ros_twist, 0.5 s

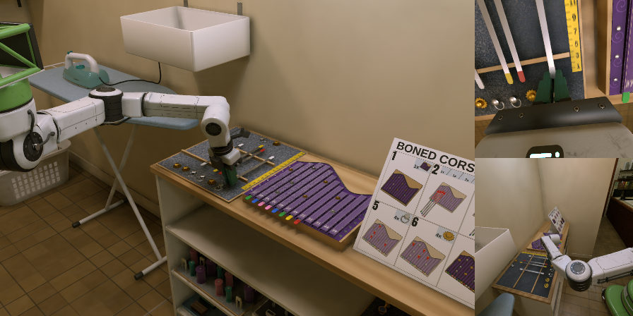R 810 -313 27, 22 -9 -97, -37 -93 0, 10. Base. Camera -269 -798 752, 81 34 -48, 38 -93 -3

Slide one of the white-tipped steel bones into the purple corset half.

twist: {linear: {x: 0.000, y: 0.000, z: 0.073}, angular: {x: 0.00, y: 0.00, z: 0.00}}
gripper: {position: 0.000}
cmd_vel: {linear: {x: 0.000, y: 0.000}, angular: {z: 0.000}}
